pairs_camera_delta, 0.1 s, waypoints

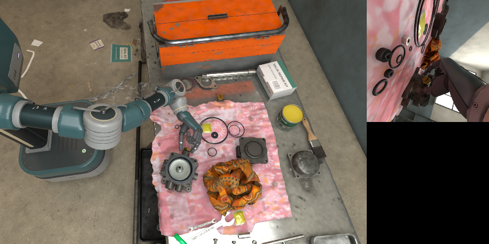R 14 99 843, -26 97 2, 96 26 -10, 15, tips 5 26 125, 25 67 125, 6 45 75, -10 41 67, -21 40 60. Camera 862, 2 -41 -91

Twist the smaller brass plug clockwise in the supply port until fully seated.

position x=+0 y=+0 z=+0 rotation rx=+0.0 ry=+0.0 rz=-0.2 grip=-11 thumb thumb_x=-6 thumb_y=+8 thumb_z=-1 index index_x=+6 index_y=-8 index_z=+0 middle middle_x=+0 middle_y=+0 middle_z=+0 ring ring_x=+0 ring_y=+0 ring_z=+0 little little_x=+0 little_y=+0 little_z=+0
